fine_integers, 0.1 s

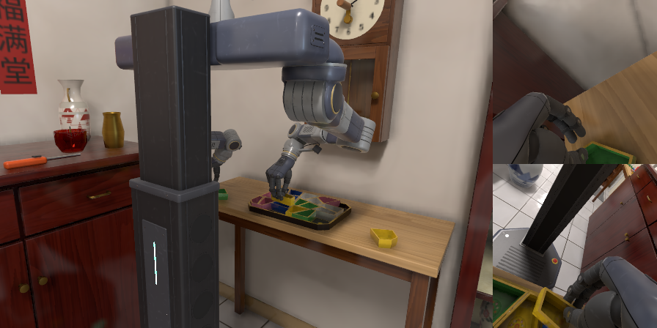R 404 58 82, 3 0 -100, -99 16 -3, 0, tips 15 40 124, 23 54 125, 6 54 125, -10 42 56, -22 42 51. L 411 413 48, 0 0 -100, 17 -98 0, 12, tips 15 -33 125, 24 -60 125, 7 -60 126, -10 -40 66, -22 -39 59. Base. Camera -550 -532 452, 77 60 -22, 62 -79 1
40425,5764,8213,-20179,23809,-326,0,1504,4012,12427,2343,5386,12516,570,5393,12508,-994,4247,5580,-2184,4175,5061,41085,41262,4833,31262,2722,58,1206,1451,-3332,12464,2390,-6039,12546,682,-6036,12567,-969,-4030,6560,-2172,-3946,5936,0,0,0

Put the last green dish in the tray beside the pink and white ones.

39489,7845,7686,-21880,22197,-344,0,1624,5413,11881,2232,4762,12315,533,4802,12191,-1006,4268,5566,-2114,4095,5125,41092,41208,4818,31258,2718,55,1183,1462,-3335,12467,2432,-6051,12541,695,-6106,12538,-974,-4030,6554,-2157,-3946,5947,-5,-7,2
